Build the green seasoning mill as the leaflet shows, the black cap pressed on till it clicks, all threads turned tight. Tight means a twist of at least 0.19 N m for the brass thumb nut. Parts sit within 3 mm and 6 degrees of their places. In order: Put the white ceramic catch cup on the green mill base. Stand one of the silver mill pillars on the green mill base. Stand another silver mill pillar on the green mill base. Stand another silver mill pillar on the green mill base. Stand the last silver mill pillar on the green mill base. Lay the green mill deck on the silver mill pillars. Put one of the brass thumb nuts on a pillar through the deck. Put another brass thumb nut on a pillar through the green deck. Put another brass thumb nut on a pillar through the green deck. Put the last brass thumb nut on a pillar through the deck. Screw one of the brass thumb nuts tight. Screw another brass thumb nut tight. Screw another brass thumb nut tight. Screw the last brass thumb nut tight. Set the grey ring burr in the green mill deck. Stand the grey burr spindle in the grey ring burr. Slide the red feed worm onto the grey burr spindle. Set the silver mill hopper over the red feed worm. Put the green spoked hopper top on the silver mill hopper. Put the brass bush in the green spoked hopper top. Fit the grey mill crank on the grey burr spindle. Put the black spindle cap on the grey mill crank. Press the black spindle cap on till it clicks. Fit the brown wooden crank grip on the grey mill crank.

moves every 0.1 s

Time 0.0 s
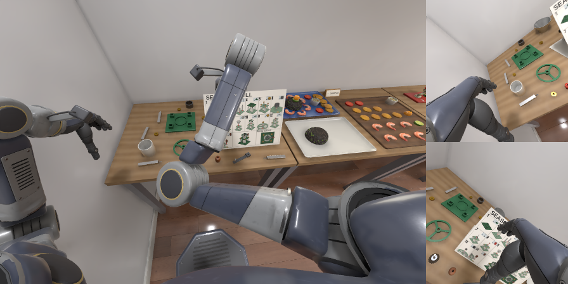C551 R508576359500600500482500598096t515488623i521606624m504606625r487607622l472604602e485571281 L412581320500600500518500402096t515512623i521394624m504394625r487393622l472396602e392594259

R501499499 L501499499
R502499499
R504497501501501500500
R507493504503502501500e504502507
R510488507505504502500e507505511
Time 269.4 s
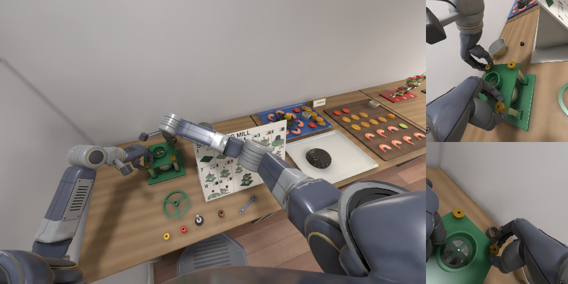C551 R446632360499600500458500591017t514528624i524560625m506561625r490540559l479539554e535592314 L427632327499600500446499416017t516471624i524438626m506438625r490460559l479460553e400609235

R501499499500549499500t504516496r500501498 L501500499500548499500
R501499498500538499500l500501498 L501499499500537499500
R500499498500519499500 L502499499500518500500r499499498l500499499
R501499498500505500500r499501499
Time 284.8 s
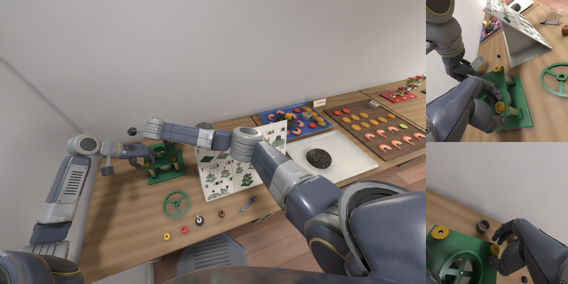C552 R447632359500600500494500600032t515523624i524570626m506570625r490540559l478540554e527581317 L428632326500600500419500441028t515476624i524434625m505434625r490458556l478458551e398606242

R502499499500454500500i500499500l501499505e539506509 L501499499500455500500m501497500l500501503e522521476
R501499500500454501500r500501504 L501500500500455500500m501497500
R501499500500456501500 L501500500500455500500i500499500r500500502l501500502
R501499499500458501500r500500502e518496505 L501499500500457500500r500500503
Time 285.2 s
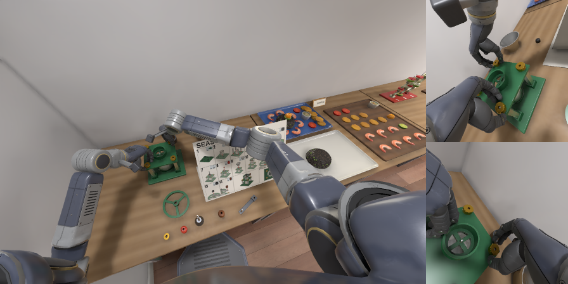C551 R446632359500600500427500568031t515524624i524570626m506570625r490541564l479539559e541583320 L427632327501600500483500402030t515476624i524431625m506430625r490459561l478460555e409616234

R501499499500460501500r500500502 L500499499500460500500r500499503l500500502
R501499500500461501500 L500500499500461501500m500501500r500500502l500500502
R501499500500461500500r500499501 L501500499500461501500r500500502e513506514
R501499500500462500500r500499501 L500499499500462500500l500500502
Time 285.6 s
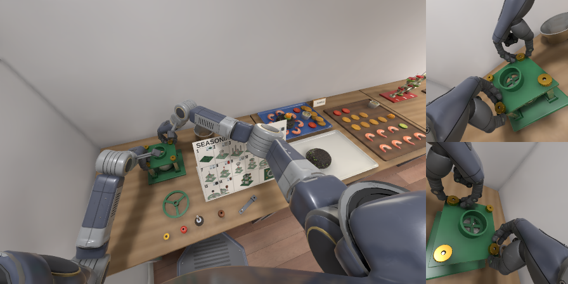C551 R446632359500600500401500516030t515524624i524570626m506570625r490540566l479539559e541581321 L427631327500600501540500409030t515476624i524431625m506431625r490458564l478460557e418621237

R500499499500471501500 L500499499500472500500r500500502
R500499498 L500500499500487501500r500501501
R501499498501497500500 Lr500501501l501500501
Lr500501501
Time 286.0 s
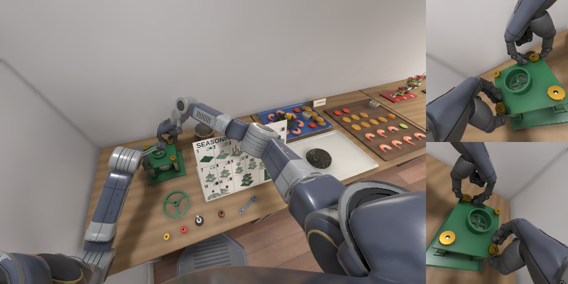C552 R446632359500600500400500497030t515524624i524570626m506570625r490540566l479539559e537580320 L427631327500600501557501418030t515476624i524431625m506431625r490459565l478460558e420621240

hold
R501499499 Ll500501501
hold
L500500500
hold
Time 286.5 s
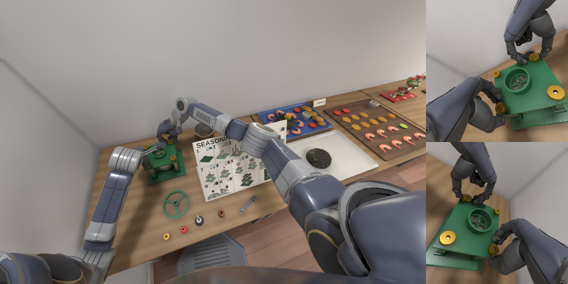C552 R446632359500600500400500497030t515524624i524570626m506570625r490540566l479539559e537580320 L427632327500600501556501417030t515476624i524431625m506431625r490460566l478461559e420621241

hold
Ri500498500
Rt500504501i500494500m501496501 Lt500496500i500504500m500504500
Rt500504500 L502500498499500499500
Rt500504500i500494500m500495500 Lt500496500i500504500m500504500
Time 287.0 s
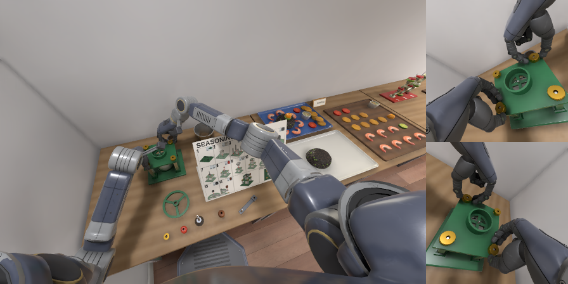C551 R446632359500600500400500497026t515526625i524566626m506568625r490540566l479539559e537580320 L427632327500600500556500417026t515474624i524433625m506433625r490460566l478461559e420621241

Rt500501500i500494500m500494500 L501500498t500496500i500504500m500505500
Ri500494500m500494500 L501500498500501500500t500501500i500504500
R501500499500502500500i500499500m500495500 L501500499500502500500i500504500m500505500
R501500499500509500500m500494499e506499502 L501500499500508500500t500496499i500501500m500501499
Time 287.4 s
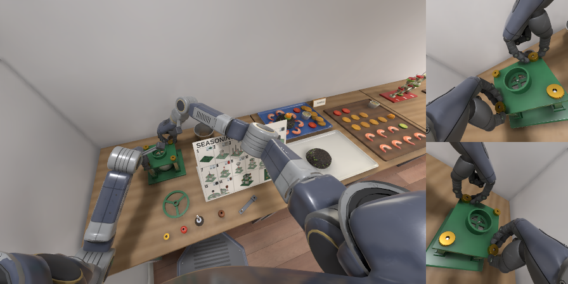C551 R446632359500600500400500498020t515526625i524561626m507561626r490540566l479539559e537580320 L427632326501600500555499417021t515473624i524437625m507437625r490460566l478461559e420621240

R502500499500517500500t500506499i499495499m500498499 L501499499500517500500t501488497i499502499m500502498r500500498l501500498
R502500498500527500500t501512497i499492498m500496498r500501498l500501499e513507499 L502499498500527500500t501484496i499503499m500504498r500500497e493498486
R502500498500535500500t502513497r500500497l501500497e508518493 L502499499501535500500t500489497m500504498l501500497
R501499498500540500500t503513497m499495498e499524488 L501499499501540500500t500490498i499505499r500500497
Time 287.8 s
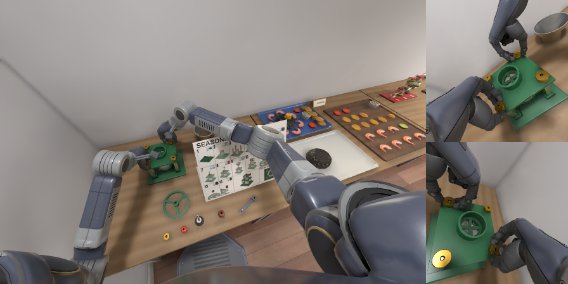C552 R446632359500600500404500529018t513527625i524560626m507561626r490540565l479539559e542584319 L427632326500600499527499404018t516470624i524437625m507437625r490460564l479461558e417620235

R501499499500543500500t504514496i498492497m499493497r500500497l501500497 L501499499500543500500r500500497l501500498
R501499499500545500500t504516496i498491497m499492497r500500497 L501499499500545500500i499505498m499505498l500500498
R501499499500546500500t504517495m500491496l500500498 L502499499501545499500t500488497i499506498r500500497l500500498
R501499499500546500500r500500497l500500498 L502499499501545499500t500486496i499507498m500506498l500500498
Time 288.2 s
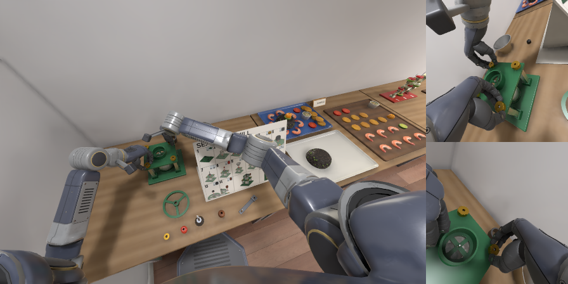C551 R447632359500600500441500581017t514528624i524560626m506561626r490540562l479539555e537589316 L427632326500600499463499407018t516470624i523437625m506437625r490460561l479461555e405613235

R501499499500546499500l500500498 L502499499500546499500t500485496m500506498r500499497l500499498
R501499499500546499500i498490496r500501497l500501498 L502499499500547499500i499508498m500507498l500499498
R501499499500546500500 L502499499501546499500l500499498
R501499498500535500500 L503499499501534500500r499499498e488480526
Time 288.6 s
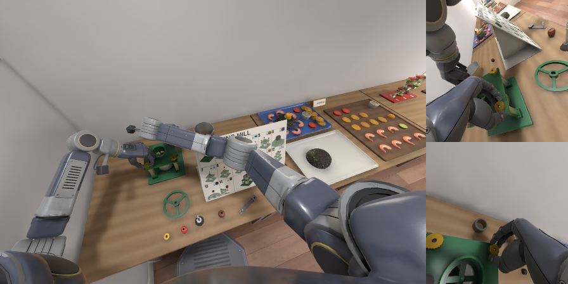C551 R447632360499600500514500599017t514528624i525559625m507560625r490541558l479540553e520585311 L427632326501600499409500459017t516470624i524437625m506438625r490459558l479460552e395603246

R501498497500516499500t505517495i497491497m499493497r499501498l500501499 L503499499501515500500
hold
L502499499500500500500r500498499l500499499
Rr500501499l500501499
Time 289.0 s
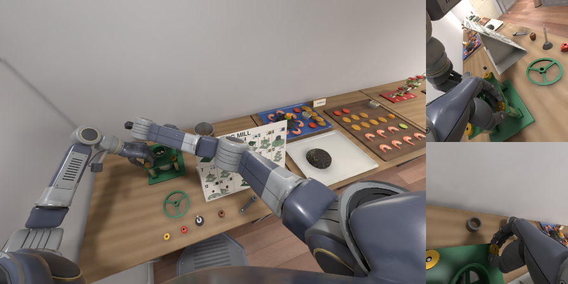C552 R447632359500600500528500596017t515528624i524560626m506561625r490541557l478541552e515583309 L428632326500600500404500472017t516470624i524437625m506438625r490458556l478459551e393600249

R501499498
hold
Re499494503
Re500488507 Lt499485495
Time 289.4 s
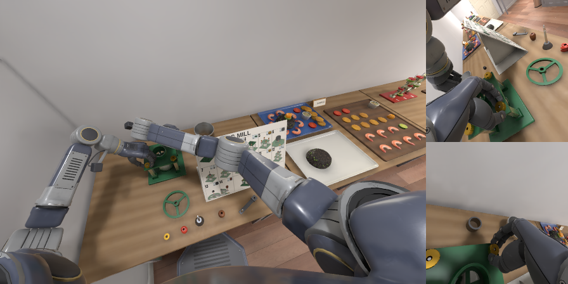C552 R447632359500600500528500596017t515528624i524561626m506561625r490542556l478542551e515583310 L428632326500600500404500472017t516470624i524437625m506438625r490457556l478458551e393600249

Re500487507
Re500487506
hold
hold
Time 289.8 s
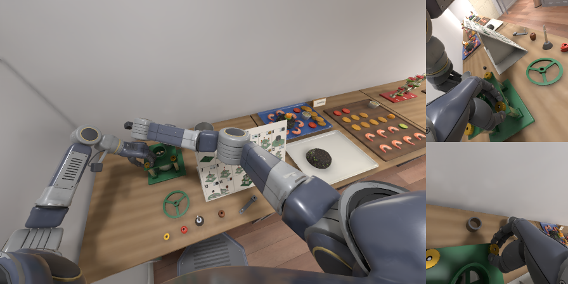C552 R447632359500600500528500596017t515528624i524561626m506561625r490542556l478542551e516578313 L428632326500600500404500472017t515470624i524438625m506438625r490457556l478458551e393600249

hold
Rt501508498i499494498m500496498 Lt499492498i500504499m500503499
R501498499t499500500i500499500m500499500 L502498499t501500500i500501500m500501500
Rt500498500i500501500m500501500 Lt500501500i500498500m500498500
R502498499500499501500t500498500i500503500m500503500 L501498499500498501500t500502500i500497500m500497500
R502498498500492501500t501497500i500504500m500504500 L501499499500492501500t500503500i500496500m500496500
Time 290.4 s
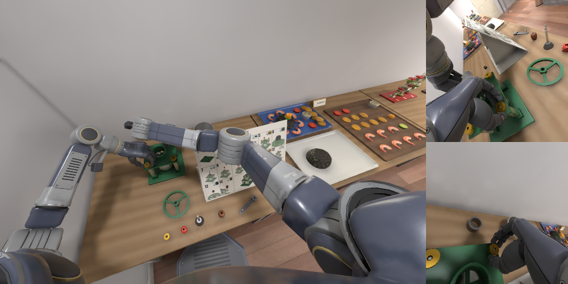C552 R447632359500600500527500596021t515526624i524563626m506563626r490542556l478542551e517578313 L428632326500600500404500471022t516473625i524436625m506436625r490457556l478458551e393600249

R502499499500483500500t500495500i500509500m500508500r500499502l500499501 L501499498500483500500t500504500i500495500m500495500r500501502l500501501
R502500499500470500500t500498500i500506500m500506500r500497503l501497503e530507511 L502499498500470500500t500503500m500496500r500504504l501502505
R502500499500460500500i500504499r500499506l500499504 L502500499500460500500t499501500m500497500r500501505l500501504
R502499499500455500500t500501500i500500499r500499504l500499503e541505511 L502500499500455500500r500501503l501502504
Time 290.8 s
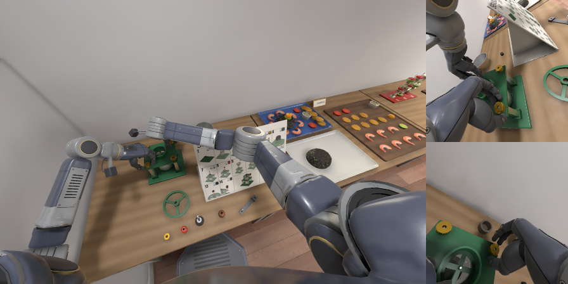C551 R447632359500600500477500597031t515523624i524570626m506570626r490540560l478540554e529581318 L428632326500600500430500428029t515476624i524431625m506432625r490459560l478460555e398607240

R502499499500454501500t500501500r500500503l500501504 L501499500500454501500r500499505l501501504
R501499500500455501500r500500502l501499504 L501499500500455501500m500498500l501501504
R501500500500456501500r500500502l501499504e521498505 L501499500500457500500
R501499500500459501500r500500502 L500500500500459500500r500500502
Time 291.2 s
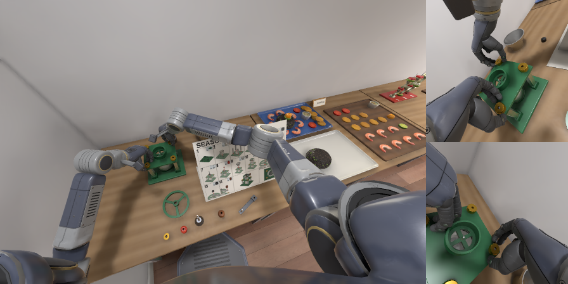C551 R447632359500600500421500562031t515524624i524569625m506570626r490540563l479539559e542582320 L427632326501600500490500401030t515476625i524431625m506431625r490459564l479461559e410616233

R501498500500461501500r500500502e504495503 L500500499500460501500l500500501e521511506
R501499500500462500500r500500502 L500499498500461501500
R501499500500462500500 L500499499500462501500r500501501
R500499499500465501500 L500500499500466500500
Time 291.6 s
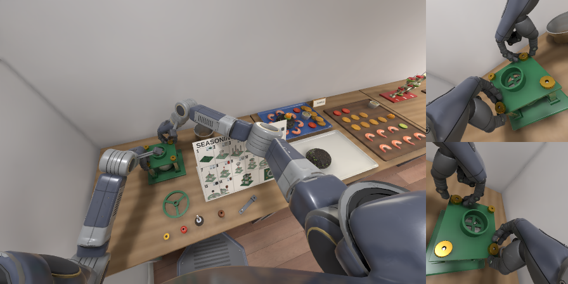C551 R446632359500600499400500510031t515524624i524569625m506570626r490540565l479539559e541580321 L427632326500600500546500411030t515476625i524431625m506430625r490459566l479461559e418621237

R500499498500478501500 L500500499500479500500
hold
hold
hold
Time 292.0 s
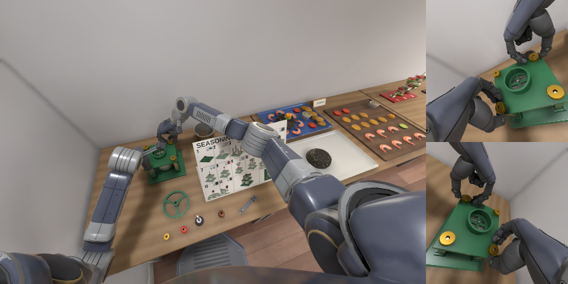C551 R446632359500600499400500497031t515524624i524569625m506570626r490540566l479539559e537580320 L427632326500600500556500417030t515476625i524431625m506430625r490460566l479461559e420621240

hold
Rt500501500m500499500 Lt500499500i500501500
Rt500505500i500496500m500494500 L501500500t500494500i500505500m500504500
R501500499501500500500
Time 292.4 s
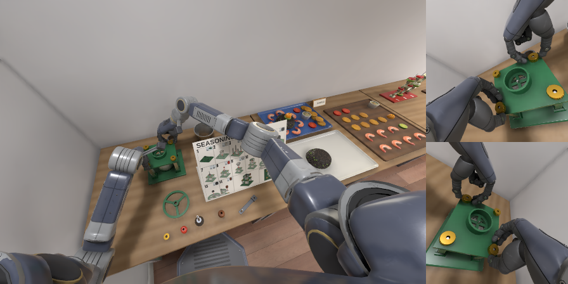C552 R446632359500600499400500497026t515526624i524568625m506567626r490540566l479539559e537580320 L427632326500600500556500417025t515473625i524434626m506432625r490460566l479461559e419621240

Rt500505500i500496500m500494500 L501500499t500495500i500505500m500504500
R501500499501501500500t500499500i500495500m500494500 L501501499500501501500t501500500i500506500m500504500
Rt500499500m500494500 Lt500501500i500505500m500504500
R501500499500502500500i500495500m500499499 L500500500500502500500i500501500m500504501
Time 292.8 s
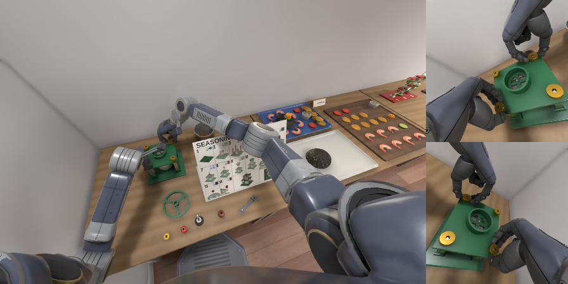C551 R446632359500600500400500498021t515526625i524562625m506561626r490540566l479539559e537580320 L427632327499600500555500417021t515473625i524438626m506437625r490460566l479461559e419621240

R501500499500508500500i500495500 L500500499500508500500m500505500e494498497
R501500499500516500500i500497500 L501500499500516500500t500494499i499503499m500500499
R502500499500526500500t501508498i499498499m500495499 L501499499500526500500t501488497i499507498m500502498r500500498l500499498
R502500498500534500500t501513497i499497498m500493498r500500497l500500498e510513495 L502499499500534500500r500500497l501500497
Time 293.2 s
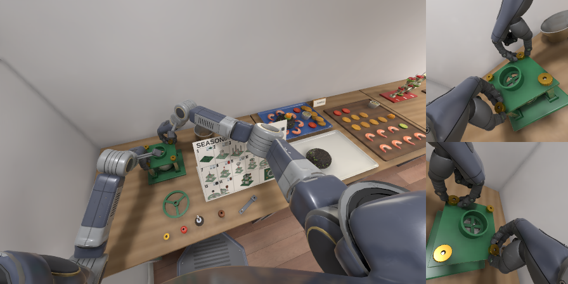C551 R446632359500600500404500528019t515527624i524561625m506561625r490540566l479539559e542581321 L427632327500600500528500404018t515472625i524439625m506438625r490460565l479461558e417620237

R501500499500540500500t501509498i499498499m500494499l501500497e500524488 L501499499500539500500t500491498i499505499
R500499499500544501500t501509498i499497499m500494498r500500497e488528484 L501499499500543500500t500490498i499505499m500503499r500500497l501499497
R501499499500546500500t502510498i499496499m500493498r500500497l501501497 L501499499500546500500t500488497i499506498m500504498r500500497l501500497
R501500500500547500500t502512497i499495498m500492497r500500497 L501500499500547499500t500486496i499507498m500505498
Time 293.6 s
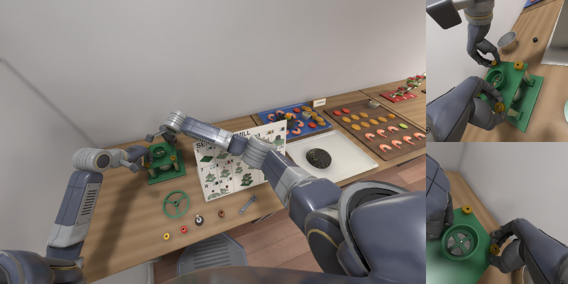C551 R447632359500600500441500581018t515528624i524561625m506561626r490540561l479539556e539591315 L427632327499600500463499407018t515472625i524439626m506438625r490460561l479460555e406614234

R501500500500547500500t502513496i499494498m500491496l500500498 L501500499500546499500t500485496i499508498r500500497l500500498
R501499499500546500500t502515496i499494498m499490496r500501497l500500498 L501499499500546500500t500483495i499508497m500506498l500500498
R501499499500546500500t502516496l500500498 L501499500500546500500r500499497
R501499499500546500500r500501498l500501498 L501499500499546500500t500484495l500499498
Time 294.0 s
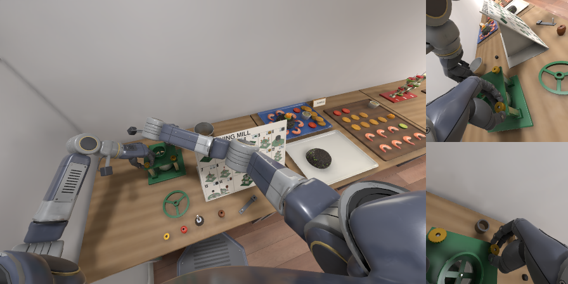C551 R447632360499600500498500600017t515528624i524560625m506561625r490540559l479540553e524589312 L427632327500600500417500444017t516471625i524440625m506438625r490460559l479461553e395604242

R501499498500535499500r500501498l500501498 L502499499500535500500
R501499497500516499500 L502499500500516500500r499499499
hold
Rr499501499l500501499 Lr499499499l500499499
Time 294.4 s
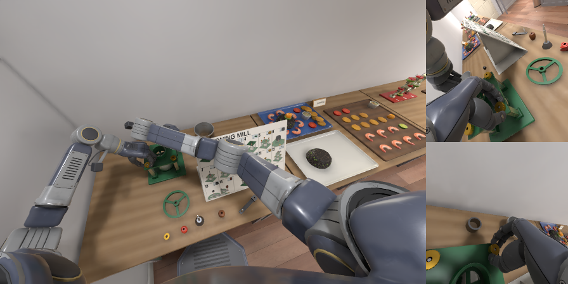C551 R447632359500600501529499596017t515529624i524560625m506561626r490541557l478541552e515585309 L428632327500600500404500472017t516471624i525439625m506438625r490459557l479459552e393599249

hold
Rt502510498i499496499m500492497r499501499e499493503
R501499499t502512497i499495498m500491496r500502499e500488507 Lr500498499
R501499499t502513496i498494498e501487507 L502499499
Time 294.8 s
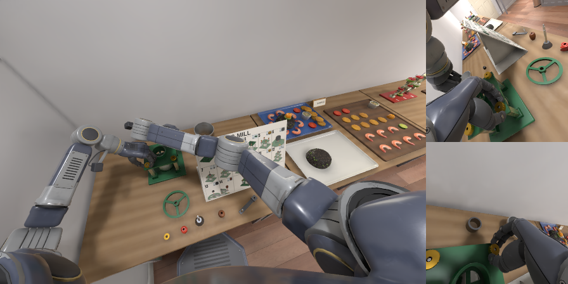C551 R447632359500600501529499596017t515529624i524561625m506561626r490543556l478542551e515583310 L427632327500600500404500472017t516471624i525439625m506438625r490457556l478458551e393600249

Rt502515496i498493498m500489495r500501500e500489506
hold
Ri499493498
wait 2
Rt501508498i499497499m500495498 L502498499t499492498i499504499m500503499
R502499498499500500500t499500500i499500500m500499500 Lt500499500i500500501m500501500
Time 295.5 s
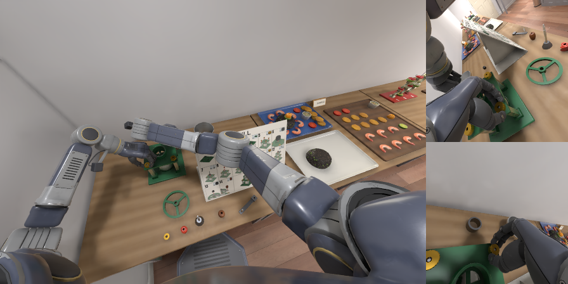C551 R447632359500600501529499596017t515529624i524560625m506561626r490543556l478542551e516580312 L427632326500600500404500472017t516471624i525439625m506438625r490457556l478458551e393600249

Rt500498500i500502500m500501500 Lt500501500i500498500m500498500
R502498499500498501500t500497500i500503500m500502500 L501498499500498500500t500502500i500497500m500497500
R501498499500492501500t500496500i500504500m500504500 L501498499500492500500t500503499i500496499m500496499e499501494
R501499499500483500500t500495500i500506500m500507499r500499502l500499501e517503508 L502499499500483500500t500505500i500493500m500495500r500501502l500501501
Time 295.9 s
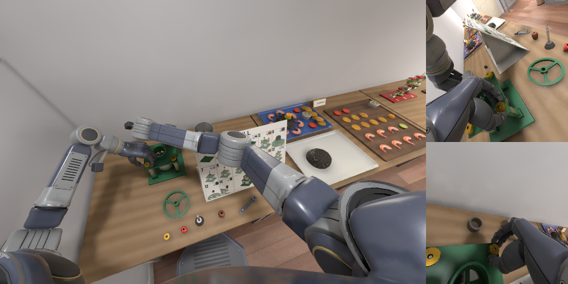C552 R447632359500600500526500597022t515526625i524564625m506563626r490543556l478542551e518581312 L428632326500600500405500470022t516473625i525437626m506436625r490457556l478458551e393600248

R502500499500470500500t500498500m500507499r500496504l501497503 L502499499500470500500t499503500m500496500r500504504l500502505
R503500499500460500500m500504500r500499505l501498505 L501499499500460500500t499501500i499496500r500501505l500501504
R502499499500455500500t500501500m500501500r500499503e541507510 L501499499500455501500m500498500r500501503l501502504
R501499499500454501500r500501505l500500502 L502500499500454501500r500499504l501501504
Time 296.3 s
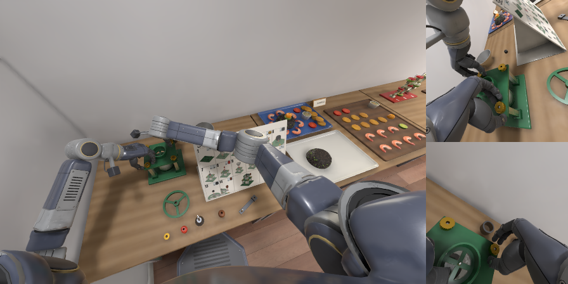C551 R447632359500600500469501595031t515523625i524569625m506570626r490541561l479539555e533584318 L427632327500600500437499423030t515476624i524431625m506433625r490459560l478460555e399608238

R501499500500455501500l500501503 L502500500500455500500m500497501l501501504
R501500500500457501500e522498505 L501499500500456500500r500499503l500499503
R501499499500459501500r500500502l500500503e514491506 L500499500500458501500r500500502l500500502
R501498500500461501500 L500500499500461501500m500501500
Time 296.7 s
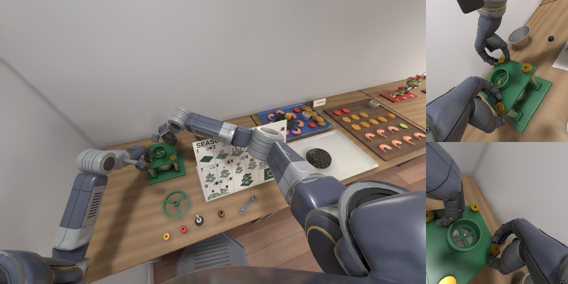C551 R446632359500600500417500556031t515524625i524569625m506570625r490541564l478540558e543583320 L427632327500600500498500400031t515476624i524430625m506430626r490458564l478461559e410617234

R501499500500461500500r500499501 L500500499500462501500r500501501
R501500499500461500500r500499501l501500501 L501500499500461500500r500501501e512506518
R501499499500465501500 L500500499500465500500
R500499499500479501500 L500499499500479501500
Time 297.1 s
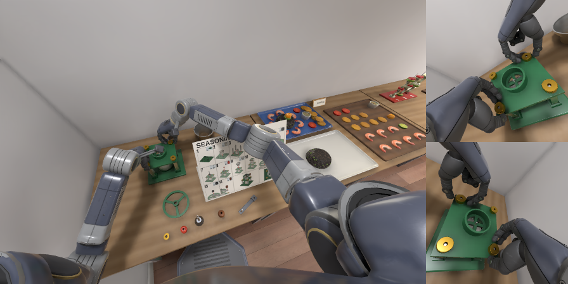C551 R446632359500600499400500504031t515524625i524569625m506570625r490540566l479539560e538581320 L427632327501600500551500414031t515476624i524430625m506431625r490460565l478461560e417620240

R500499498 Lr500500501
hold
R502498498501500500500
R502499499
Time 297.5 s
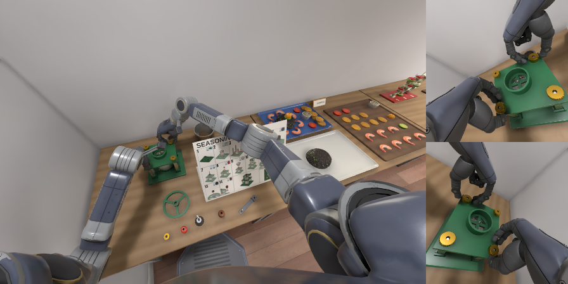C551 R446632359500600500400500497031t515524625i524569625m506570625r490540566l479539560e537581320 L427632327500600500556500417031t515476624i524430625m506431625r490460566l478461560e417620241

Rt500506500i500495500m500495500 Lt500495500i500505500m500505500
L500501499
R501500499i500495500m500495500 L500501499i500505500m500505500
R501500499t500500499i500495500m500495500 L500501499t500496500i500505500m500505500
